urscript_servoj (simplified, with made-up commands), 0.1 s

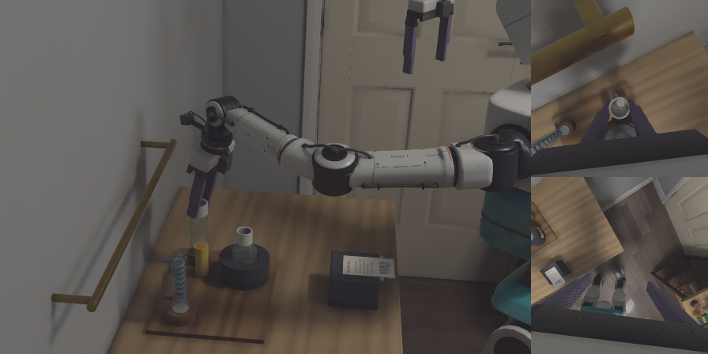R joints 141 15 -112 74 -42 98 -127, 435 -74 423, 0 0 -100, 0 -100 0, 128. L joints 84 49 -73 51 74 -84 21, 626 503 160, 24 9 -97, 34 -94 0, 43. Torso joints 367. Camera -648 1602 1100, 62 -64 -46, -71 -70 2
right: servoj([2.4623, 0.2569, -1.9634, 1.2970, -0.7254, 1.7191, -2.2137])
right: rq_move(0)
left: servoj([1.4681, 0.8607, -1.2662, 0.8943, 1.2835, -1.4614, 0.3592])
left: rq_move(170)
set_torso([0.367])

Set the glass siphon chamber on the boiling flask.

right: servoj([2.4628, 0.2578, -1.9633, 1.2985, -0.7253, 1.7187, -2.2132])
left: servoj([1.5410, 0.8576, -1.2470, 0.8949, 1.2712, -1.5489, 0.3515])
left: rq_move(180)
